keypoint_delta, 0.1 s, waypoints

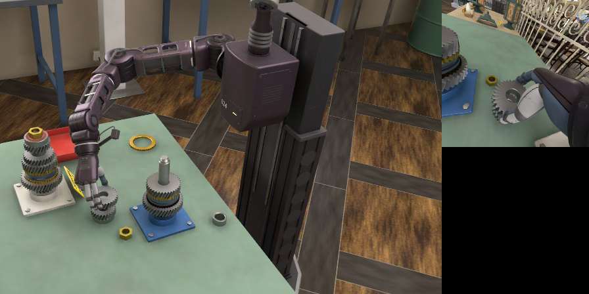R -231 916 1024, 34 94 -7, -9 -4 -100, 71, tips 12 -1 104, 19 83 105, 5 83 105, -8 36 47, -18 36 42. Base. Camera 992, 6 58 81, 100 -10 0

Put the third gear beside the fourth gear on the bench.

R500521500499500486501501514t504548490i499474500m499475497r500499501l500500500 B500500500
